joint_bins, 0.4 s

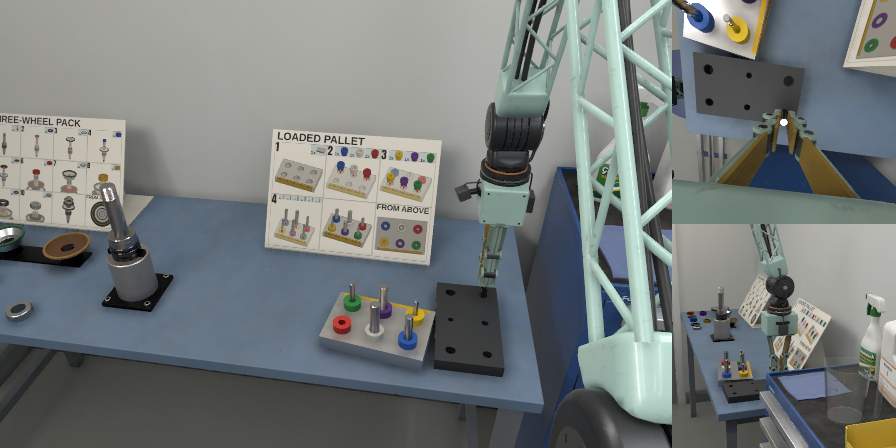R joints 87 48 115 -1 17 -86, 65 -690 87, -1 0 -100, 0 -100 0, 13. Torso joints 232. Base. Camera 216 220 816, 16 -81 -56, -98 -17 -2

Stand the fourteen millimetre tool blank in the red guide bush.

125 109 130 129 144 131 11 128 128 128 128
